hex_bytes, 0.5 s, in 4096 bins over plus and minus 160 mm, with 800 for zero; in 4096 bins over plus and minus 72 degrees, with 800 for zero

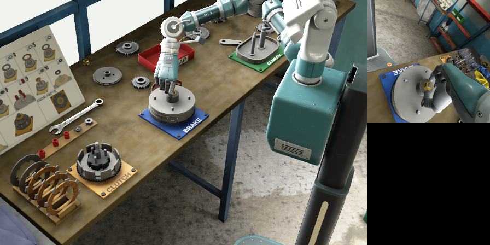R -5 1092 1371, 1 100 1, -11 1 -99, 14, tips 17 26 106, 18 68 108, 6 43 69, -10 40 61, -22 39 55. Base. Camera 2044, 2 67 74, 100 -3 0

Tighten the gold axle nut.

81280480080E7FA19AD8F80080080080080080080081181E8027FA8227FD7F981E800800800
